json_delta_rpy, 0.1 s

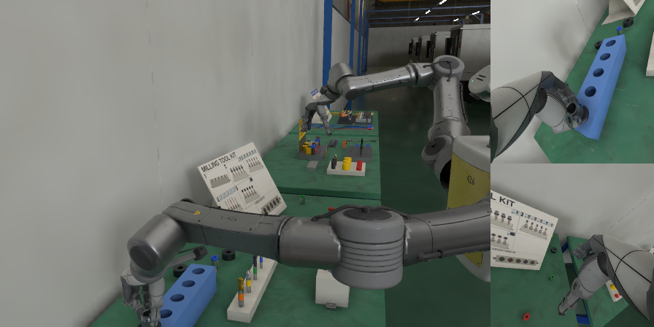R 432 -624 330, -1 0 -100, 66 -75 -1, 104, tips 9 -10 133, 25 112 135, 7 113 135, -11 113 131. L 825 253 109, 0 0 -100, -64 77 0, 25, tips 15 -31 134, 25 -72 135, 7 -72 135, -11 -44 69. Base. Camera 553 1002 627, 9 -96 -25, -100 -9 -2

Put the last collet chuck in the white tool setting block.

{"left": {"position": {"x": 0.1, "y": 0.2, "z": 3.3}, "grip": 0.09, "ring": {"ring_x": 0.0, "ring_y": -0.1, "ring_z": -1.4}}}
